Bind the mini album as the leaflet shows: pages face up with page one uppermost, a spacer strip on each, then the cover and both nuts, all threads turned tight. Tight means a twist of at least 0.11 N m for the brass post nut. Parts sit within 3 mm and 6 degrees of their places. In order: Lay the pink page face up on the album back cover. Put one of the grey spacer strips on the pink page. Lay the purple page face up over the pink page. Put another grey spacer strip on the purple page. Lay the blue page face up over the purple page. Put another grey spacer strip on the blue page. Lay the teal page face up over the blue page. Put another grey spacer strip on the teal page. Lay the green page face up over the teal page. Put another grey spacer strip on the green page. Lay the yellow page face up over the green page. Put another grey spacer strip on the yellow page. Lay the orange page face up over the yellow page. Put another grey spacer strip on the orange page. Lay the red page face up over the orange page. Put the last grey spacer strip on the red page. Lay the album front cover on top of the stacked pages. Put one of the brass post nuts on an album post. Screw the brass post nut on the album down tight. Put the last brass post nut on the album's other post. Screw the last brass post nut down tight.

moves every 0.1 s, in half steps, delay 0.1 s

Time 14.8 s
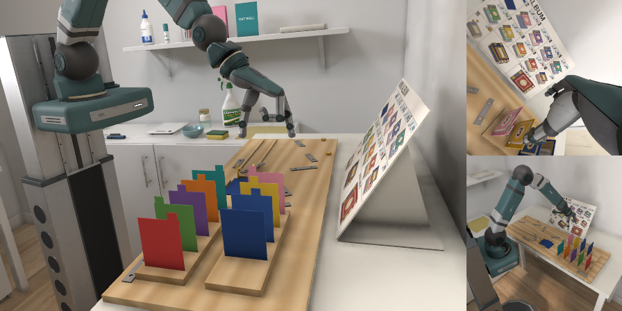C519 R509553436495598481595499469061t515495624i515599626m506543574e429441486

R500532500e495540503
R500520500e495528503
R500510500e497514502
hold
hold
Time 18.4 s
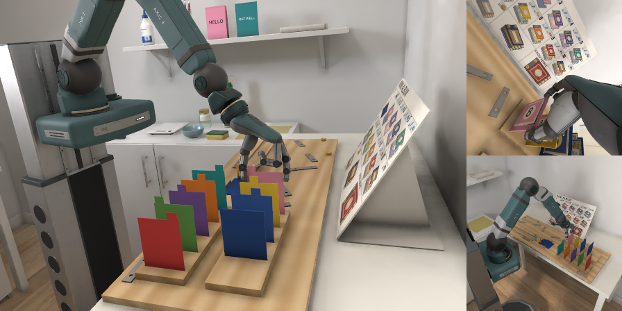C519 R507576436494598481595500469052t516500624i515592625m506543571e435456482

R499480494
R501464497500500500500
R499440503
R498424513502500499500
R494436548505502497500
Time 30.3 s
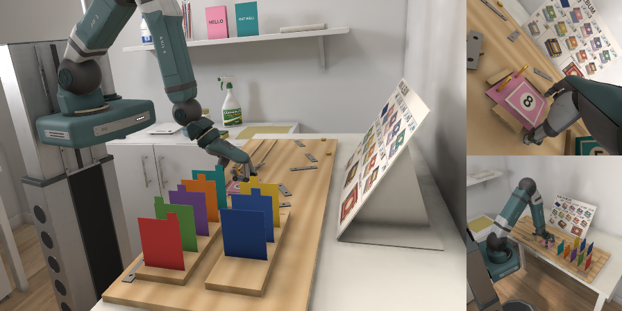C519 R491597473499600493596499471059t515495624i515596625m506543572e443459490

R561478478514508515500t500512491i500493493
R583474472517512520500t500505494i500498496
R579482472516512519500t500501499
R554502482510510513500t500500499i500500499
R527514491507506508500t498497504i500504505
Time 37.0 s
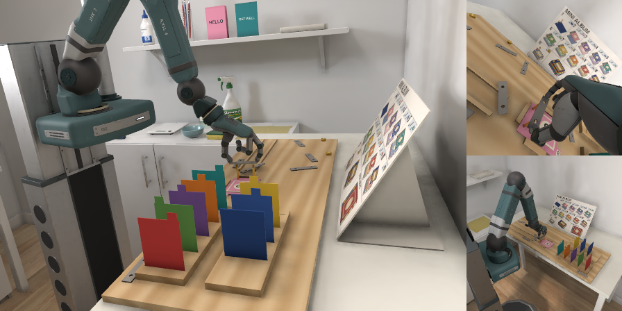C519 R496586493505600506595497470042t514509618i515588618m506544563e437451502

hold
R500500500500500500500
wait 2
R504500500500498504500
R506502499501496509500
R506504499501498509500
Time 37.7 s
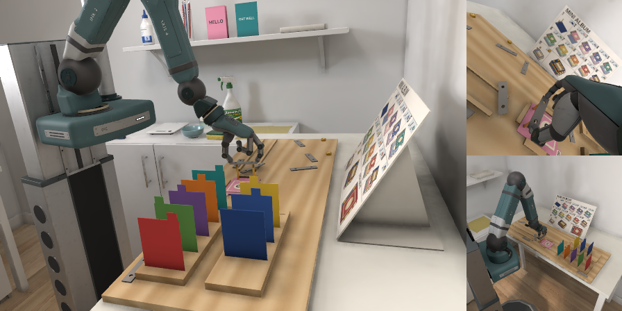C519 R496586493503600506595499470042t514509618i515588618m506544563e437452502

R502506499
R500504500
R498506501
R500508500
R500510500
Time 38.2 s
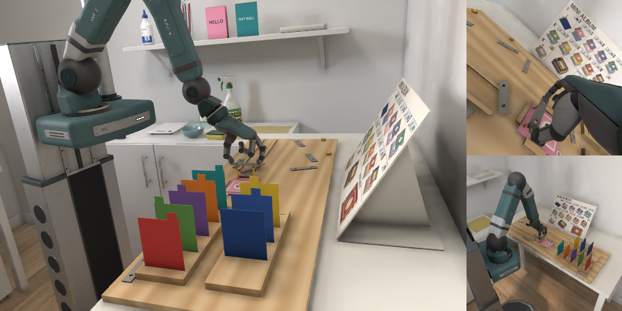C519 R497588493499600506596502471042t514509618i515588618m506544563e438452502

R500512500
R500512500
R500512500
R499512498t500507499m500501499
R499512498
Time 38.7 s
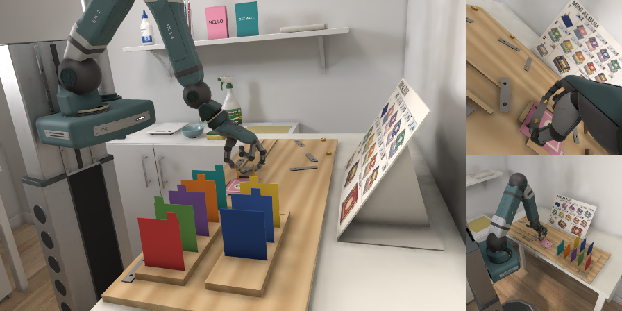C519 R497591493499600506596502471042t514509618i515588618m506544563e440454501

R500510500
R500512500
R500512500
R500512500
R500510500
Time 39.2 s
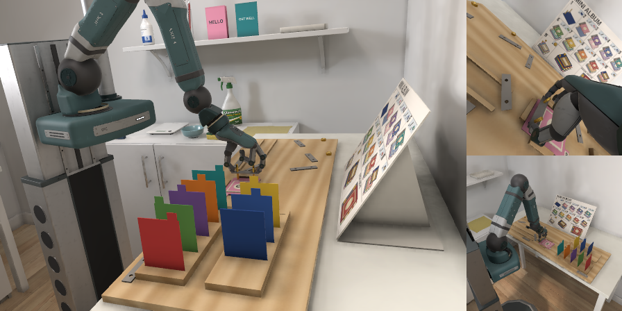C519 R497594493499600506596503471043t515509618i515588618m506545562e443457500

R500510500
R500512500
R500512500
R500512500
R500512500
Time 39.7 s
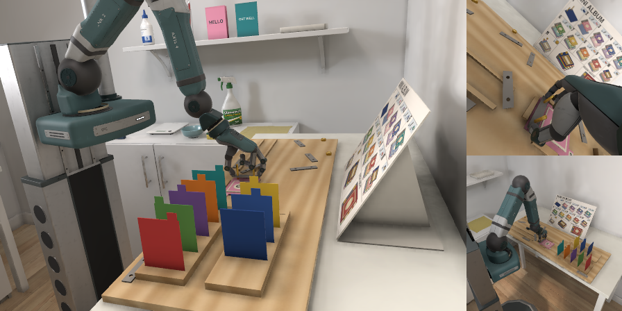C519 R497597493499600506596502471043t515509618i515588618m506545562e445459500

R499510498
R499506498
hold
hold
R500500500t500504500i500495500
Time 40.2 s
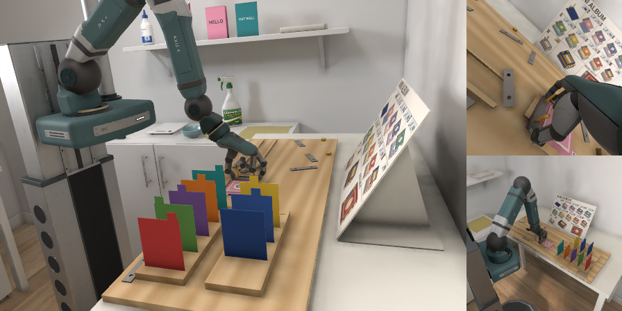C519 R497599493500600506596502471043t515509618i516588618m506545562e447460500

R500498500t500499500i500499500
R500496500t500499503i500502503
R500492500t500500502i500501502
R500486500t500498504i500503504
R500480500t501499503m500500501
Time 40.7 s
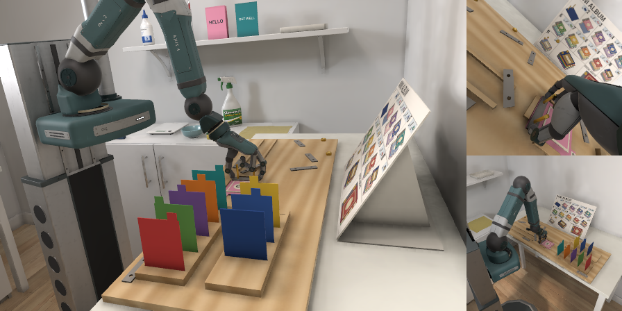C519 R497597493499600506596502471045t515508621i515589620m506545562e446459500

R500466500t497489503i500508504m500499505
R499446498t499490502i500506503m500499506
R495424491497500499500t501492501i500506502m500500506
R490412480496500500500t502497500i500502501m500500506
R479424452490500499500m500499505
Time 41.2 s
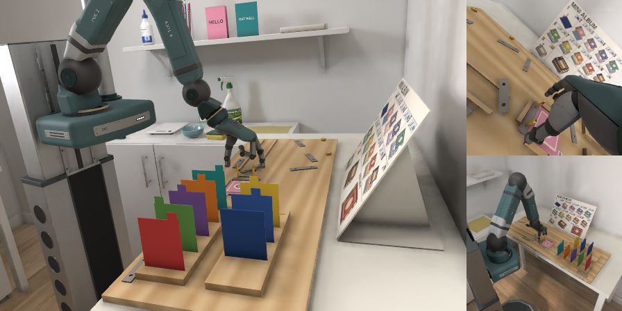C519 R497586493500600506596502471060t514496625i515599625m506544568e437451501

R467448424486500499500i500499500
R461468407482502501500m500500502
R460480401480502502500m500500501
R458484397479502503500
R456484396479502503500
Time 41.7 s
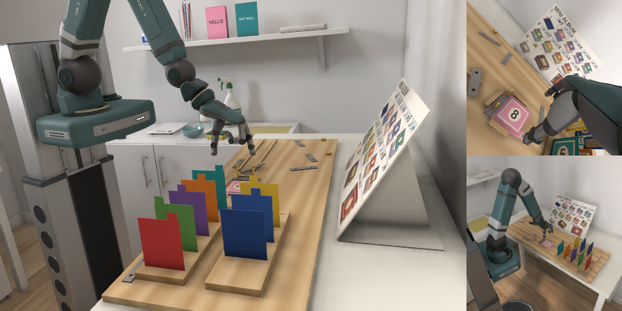C519 R489573474500600493595498470061t515495625i515599626m506544574e422443498

R456482396477502504500
R456484396478502506500
R456484396479502508500
R455484394479502508500
R455482394477500509500
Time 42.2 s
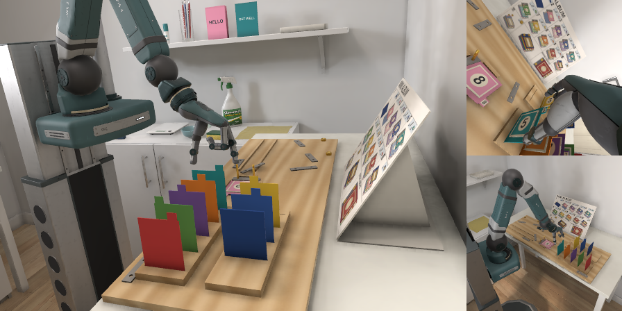C519 R478569448496597475595496469061t515495625i515599625m506544574e416442492

R455484394477500509500
R458488397478500511500
R460498410483500510500
R474524441488500507500
R486548473
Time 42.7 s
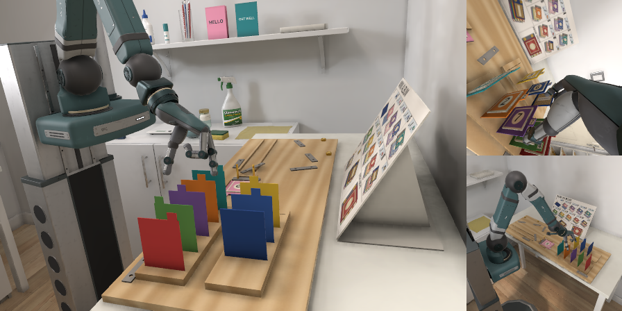C519 R467566421487590458595499470061t515495625i515599625m506544574e413444484

R495556491
R496548498
R498528501
R500510500
hold
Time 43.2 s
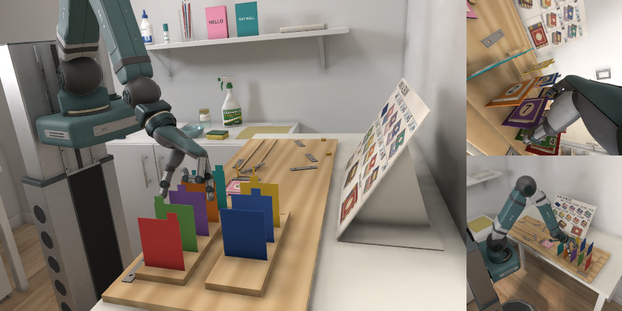C519 R466576419487589457595499470061t515495625i515599625m506544574e418449477

R500500500
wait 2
R499500503
R499498503
R498498501
hold
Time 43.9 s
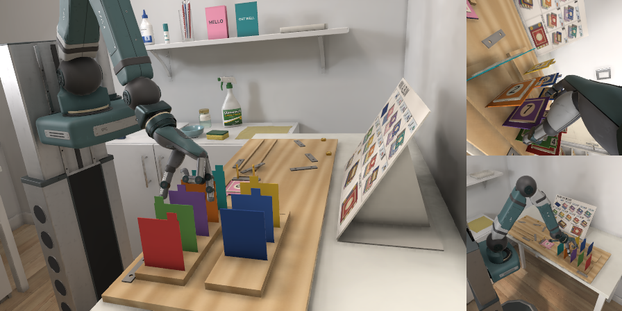C519 R466576420487589457595499470061t515495625i515599625m506544574e418449477

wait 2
Rt500504500i500495500
hold
Rt500504500i500496500
Rt500504500i500496500
Rt500504500i500496499
Rt500501500i500499500
Rt500501500m500500499
Ri500499501m500500498
Rt500504500i500495500m500500497
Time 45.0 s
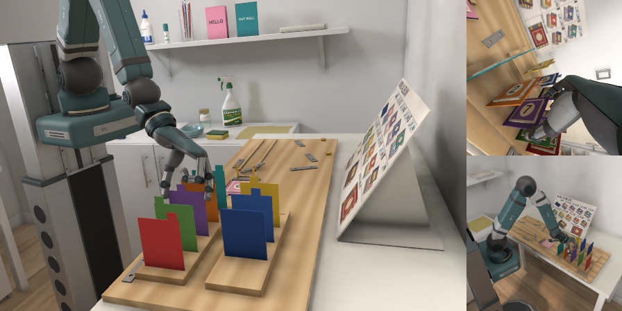C519 R466576420487589457595499470053t515500624i515593625m506544572e418449477

hold
Ri500496500
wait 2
R499498498503502501500
R499494494
R499482494
R499466498
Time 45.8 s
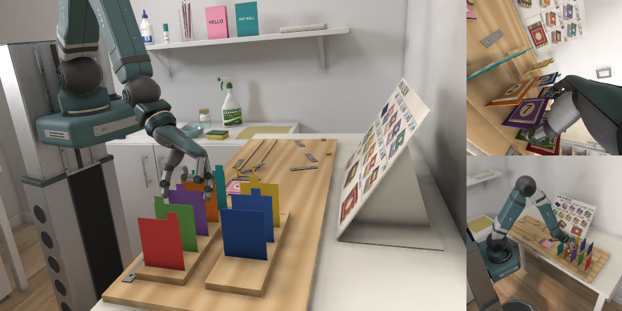C519 R466575419486590458595500469052t515501624i515592625m506544571e417448478

R498440501
R498420501
R500402500
R502396503
R511402519506500499500
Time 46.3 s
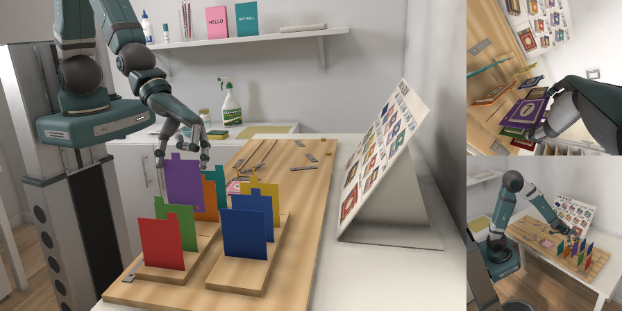C519 R466554419487590458595500469052t515501624i515592625m506544571e406439491

R522418541510500497500
R535450567515500494500
R547482586519500493500
R552498595522500494500
R554502598522500494500
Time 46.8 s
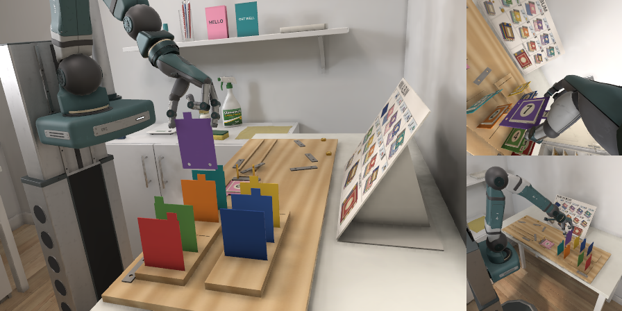C519 R474542434490594468595499469052t515501624i515592625m506544571e399436501

R553504601522500494500
R552510604522500494500
R549518606521500492500
R545526606519500493500
R537534606519500493500
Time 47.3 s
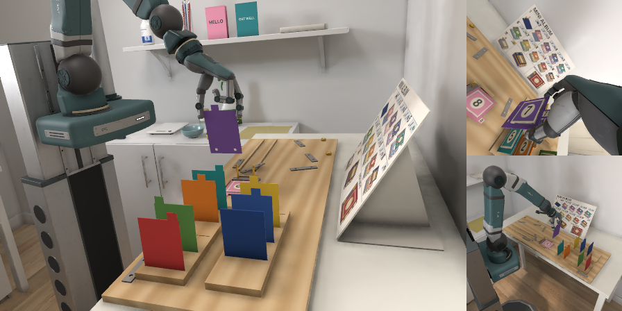C519 R487546463496599488595500469052t515501624i515592625m506544571e401436506

R535538605519500493500
R536540607519500493500
R536540607519500493500
R535542605519500493500
R532544600518500494500
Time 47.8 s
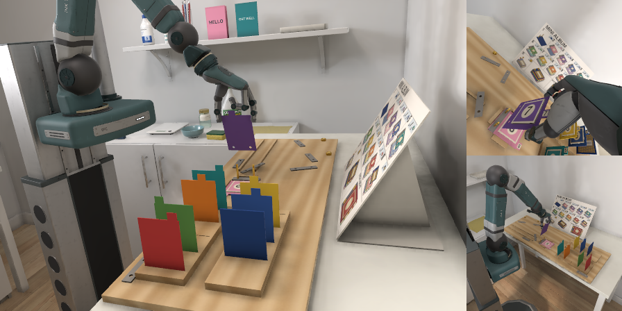C519 R495554486501600502595499469052t515501624i515592625m506544571e407437507

R523556575512498497500
R513568541507500500500
R501564502500500500500
R489550469496500500500
R481534448489500502500
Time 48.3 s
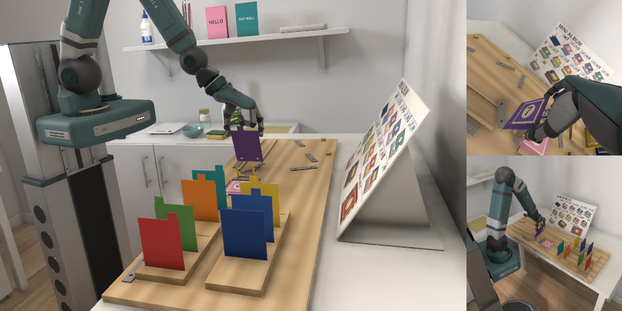C519 R498569496502600508595501470052t515501624i515592625m506544571e421442506

R479526438489500504500
R480528435489500504500
R480536440490500503500
R483544447489500502500
R486550457492500502500
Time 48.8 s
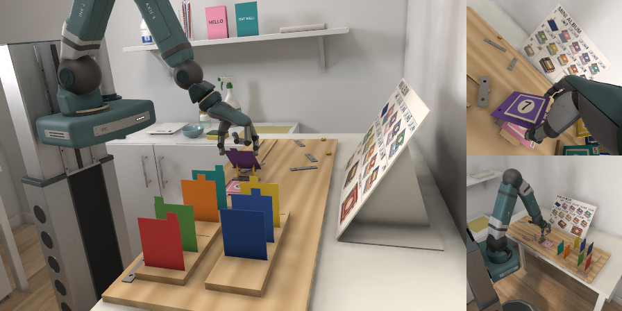C519 R493577482499600500595501470052t515501624i515592625m506544571e426445500

R491548468494500501500
R492542479
R496524489
R497508495
hold
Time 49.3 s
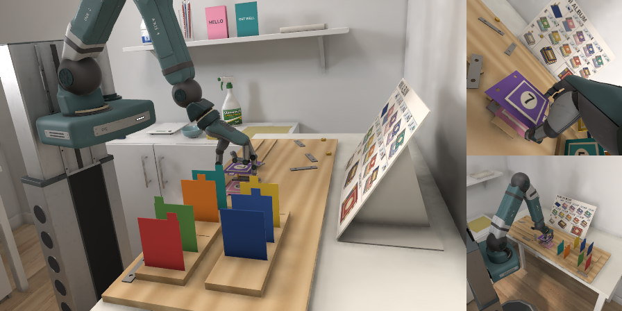C519 R491587476498600496595500470052t515501624i515592625m506544571e435452494

R499500498500500500500t499503501
hold
hold
hold
R498500489497498502500
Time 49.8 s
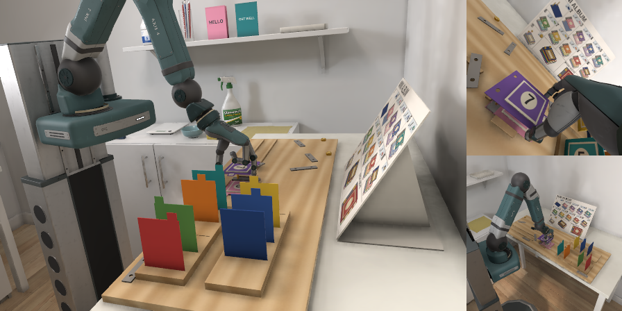C519 R491587475498600496595500470053t514500625i515592625m506544571e435452494

R496500481494498501500t500503500i501497501
R496500481496498500500
R498500489
R500502496i500497500
R501502497
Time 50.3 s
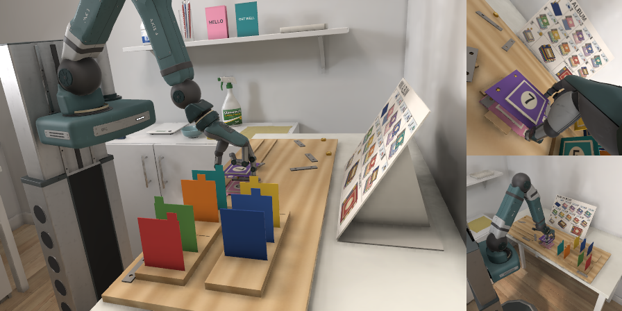C519 R491587472498600493596500471052t515500624i516592626m506544571e435452493

R499504498i499498500m500500501
R497504499
R498506501
R500510500t501503500
R500518500
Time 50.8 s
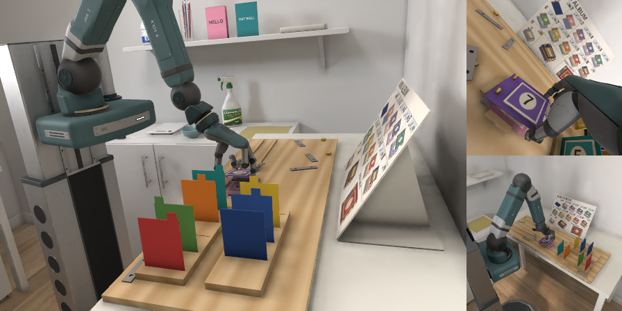C519 R491588472498600493596500471053t515501624i515593625m506544572e435452492

R500528500
R500532500
R500532500
R500532500
R500530500
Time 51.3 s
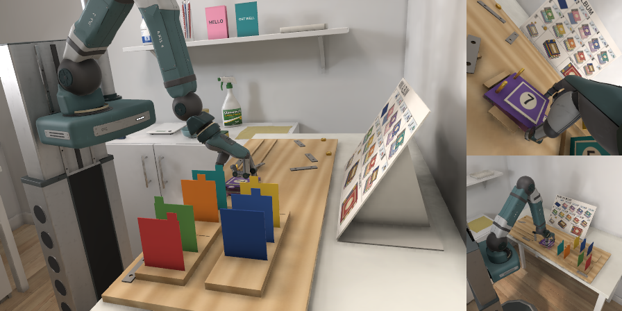C519 R491596472498600493596500471052t515501624i515593625m506544572e441457490

R500518500
hold
hold
hold
hold
Rt500501500i500499500
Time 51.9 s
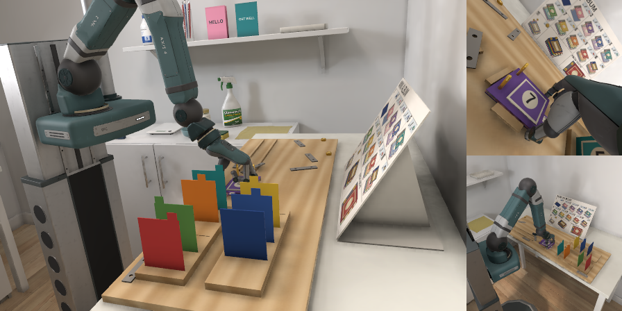C519 R491599472498600493596500471052t515501624i515592625m506544572e444460489

Rt500501500i500500501
Rt500498500i500502500
Rt500496500i500504500
Rt500495500
Rt500497500m500500501
hold
Rt500501500m500500502
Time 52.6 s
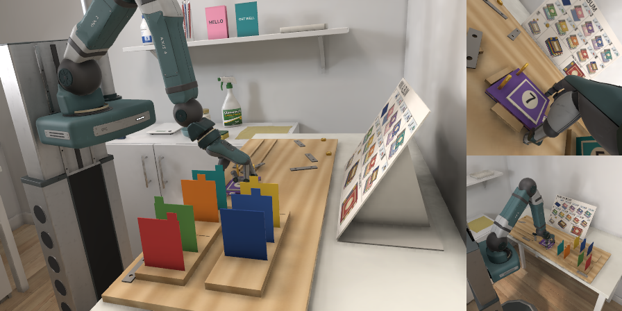C519 R491599472498600493596500471060t515495624i515597625m506544573e444460489

R500494500
R500484500
R501472497498498501500t500508499i500491497
R503466493496496500500t500512493i500488493
R510472482491490501500t500510494i500492495
R517488469483482503500t500506500i500497503m500500499
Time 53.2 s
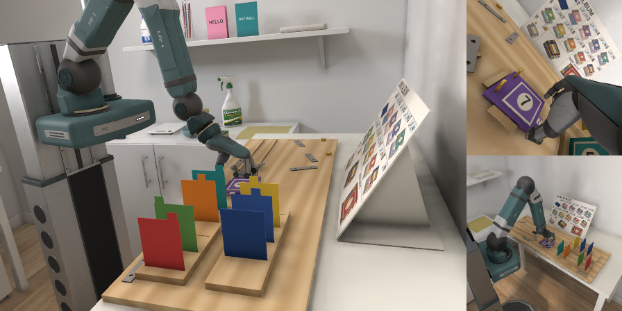C519 R491594472498600491596500472046t515504622i515588622m506544574e440457490

R523498461479478503500t500500499i500499497m500500501
R526502457476476503500t500501498i501499499m500500501
R526502457473476502500t500504496i501497498m500500499
R521502457474476504500t500508498i500494501m500500497
R518510464479480503500t500507499i500493500m500500497
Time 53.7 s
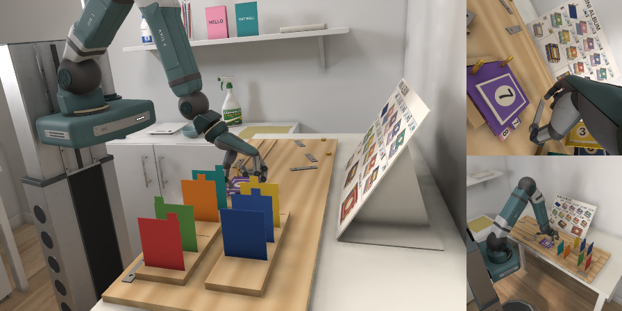C519 R497592462499596473600499491038t515510618i515584620m506544574e441458488

R512522477485488502500i500495499m500500497
R506526490493494500500t500501500i500499499
Rt500496502i500504501m500500501
Rt500490504i500509502m500500503
R498500501t499490504i500509502m500500504
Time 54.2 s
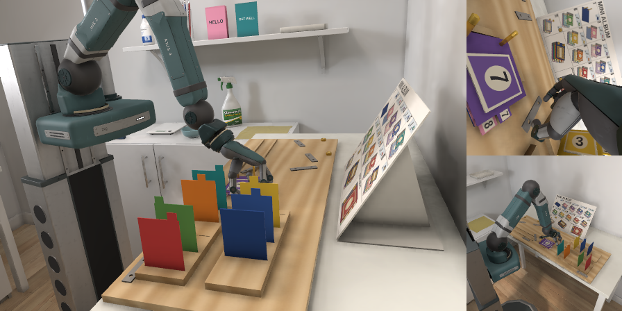C519 R500596456501592462600500501030t515516618i515579620m506544571e444463485

hold
hold
Ri500501500
hold
hold
R500508500t501499500
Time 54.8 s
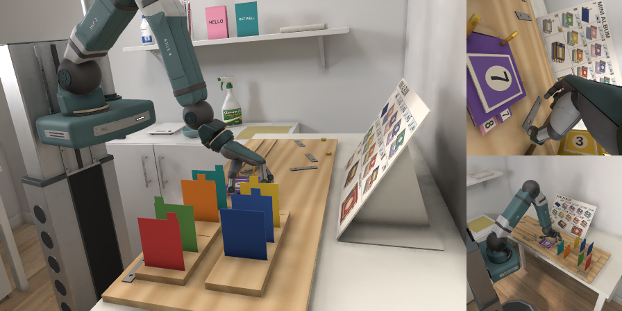C519 R500596456501592462600500501045t514506622i515588622m506544574e444463485

R498516501t499500500
R500518500
R500514500
R500510500
R500508500t502501497i500496494
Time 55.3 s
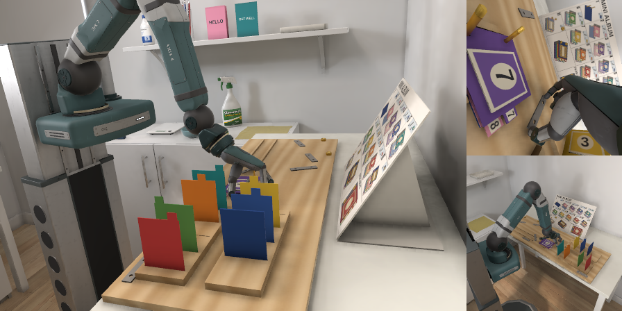C519 R500599456501592462600500501045t513506621i515588622m506544574e446465484

R500508500t502504492i500495492
R500508500t502505492i500496494
R501504502500500500500t502504502i500497504m500500499
Rt501506505i501491505m500500497
R500502500i501490503
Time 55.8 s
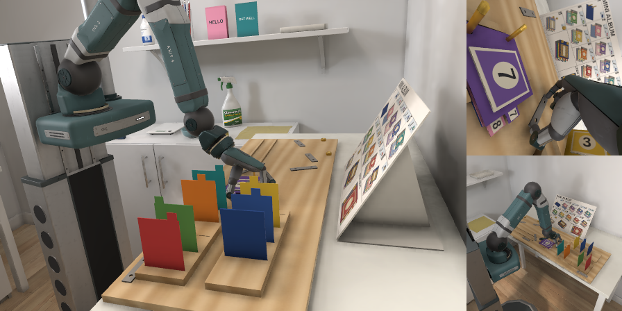C519 R500600456501592462600500501042t515508618i515587620m506544573e446466484

Rt500507500i501489498m500500497
Rt500508498m500500497
R500508500504506500500t501508498i501491498m500500497
R502506499512512500500
R503506498516518500500m500500497
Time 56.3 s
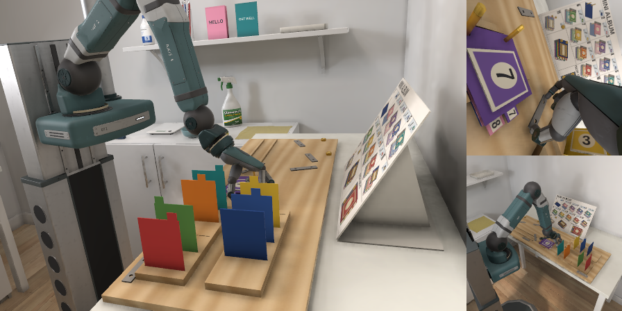C519 R499600456499593464600500499041t512509619i515588619m506544569e446466483

R503508498521524499500
R502508496522528498500m500500497
R501508495522528498500
R500508496522530498500t503506499m500500497
R500508496521530497500
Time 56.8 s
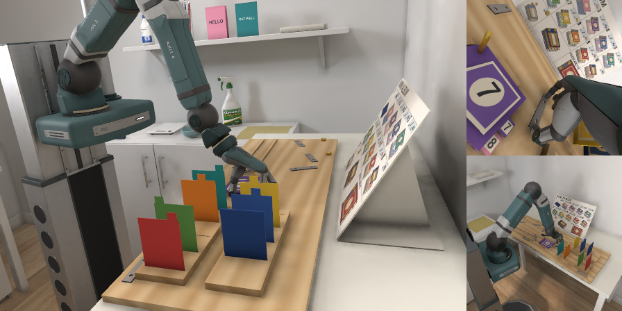C519 R500600455495598482597501477042t512509619i515588618m506544565e445465483

R497508495521530497500
R497508495520532495500m500501499
R497508495519532493500
R494508494518530494500
R495508496515524494500
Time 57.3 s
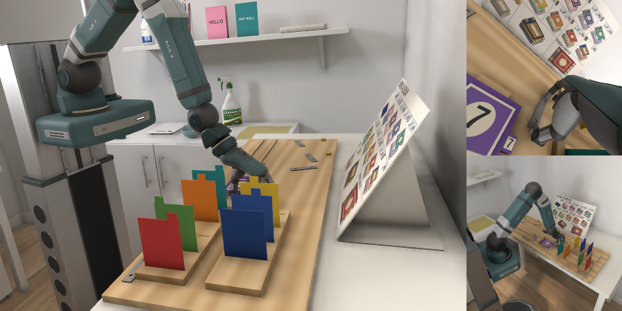C519 R500600455499600502587502451043t514508619i515587618m506545563e445465481

R496508498511518496500
R496500498
R497492499
R498476508
R496460525500496500500
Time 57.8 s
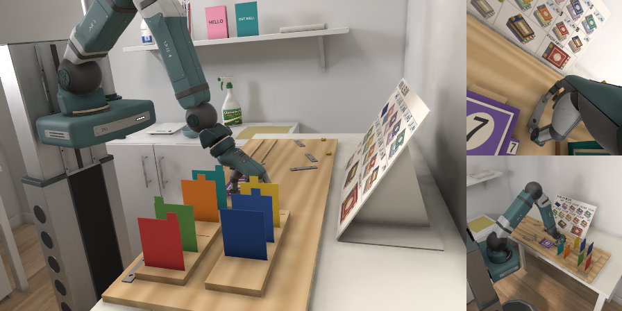C519 R500598456501600507583503444043t515508619i515587618m506545563e443464482

R495456559499488498500
R494462587498482497500
R492464605498480497500t498507499i501490499
R492464607500478496500
R492464607500476496500
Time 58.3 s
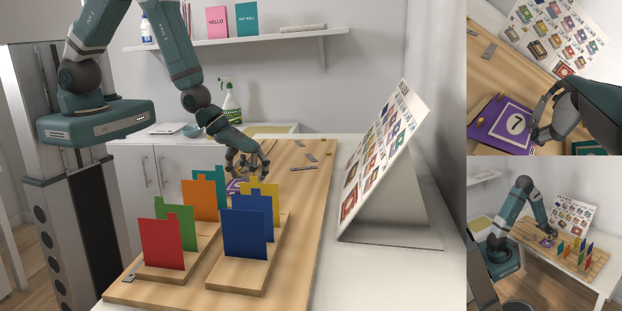C519 R498589474503600506590500455043t514508619i515587618m506545563e439455491

R494470604500476496500
R496490579501482497500
R499512549502490499500
R500516523
hold
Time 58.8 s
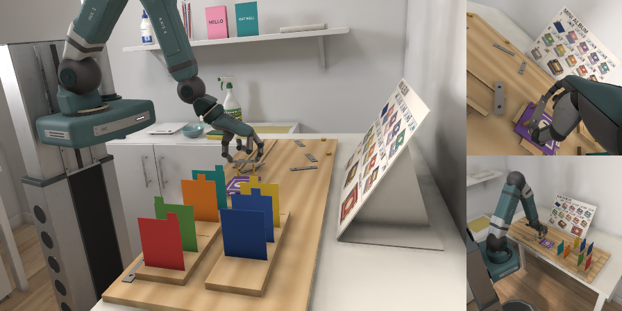C519 R496586492504600506595497469043t514508619i515587618m506545563e436451501

R500500504
hold
hold
hold
hold
hold
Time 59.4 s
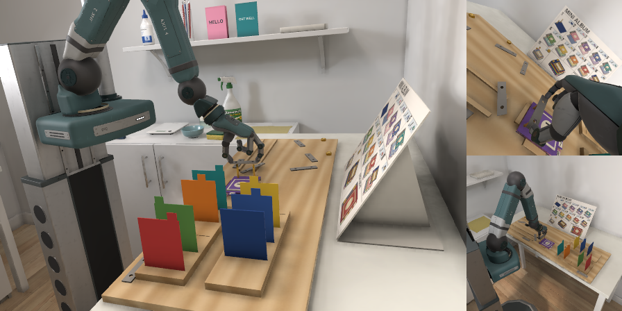C519 R496586493505600506595498469043t514508619i515587618m506545563e437451502

R503502498502502503500
R505502497502502508500
R502504496502502508500
R501506497
R500506500
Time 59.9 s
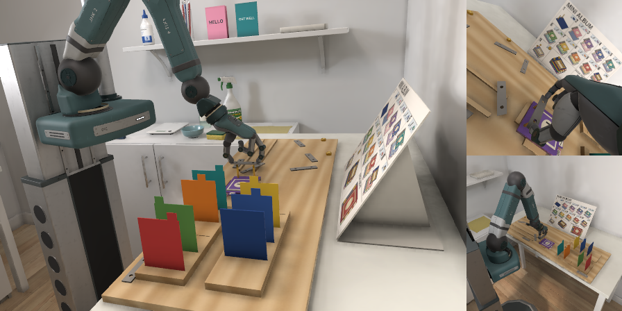C519 R497587493500600508595502468043t514508619i515587618m506545563e437452501

R500506500
R500508500
R500510500
R500512500
R500512500
